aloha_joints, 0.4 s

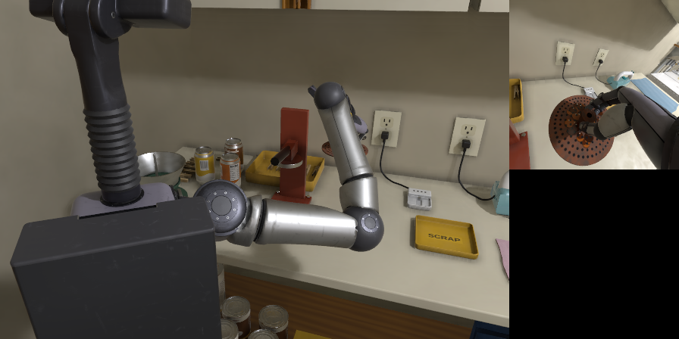R joints 138 112 85 113 -130 -105 80, 317 -553 257, 44 0 -90, -2 -100 0, 19, tips 13 23 105, 20 54 106, 5 55 105, -9 35 48. Torso joints 746. Base. Camera -572 -48 671, 86 -25 -44, -28 -96 -2
[2.411, 1.957, 1.490, 1.973, -2.275, -1.838, 1.403, 0.23, 0.013, 0.023, 0.105, 0.020, 0.054, 0.106, 0.005, 0.055, 0.105, -0.009, 0.035, 0.048, 0.746, 0.000, 0.000, 0.000]

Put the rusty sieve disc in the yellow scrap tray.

[2.359, 2.131, 1.483, 1.790, -2.430, -1.625, 1.295, 0.05, 0.013, 0.034, 0.102, 0.019, 0.046, 0.104, 0.006, 0.050, 0.103, -0.009, 0.036, 0.047, 0.746, 0.000, 0.000, 0.000]
